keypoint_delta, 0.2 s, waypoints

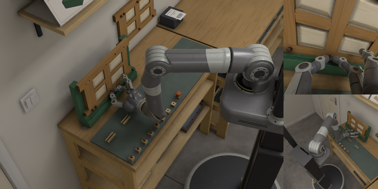R -210 1429 1291, -77 13 62, 60 -19 78, 7, tips 0 -17 175, 30 95 176, 0 14 177, -30 96 176. Base. Camera 1505, -4 75 66, 100 5 0

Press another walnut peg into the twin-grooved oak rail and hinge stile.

R500499500504500507495502495t500509497i500501500m500485494r500500499 B500500500
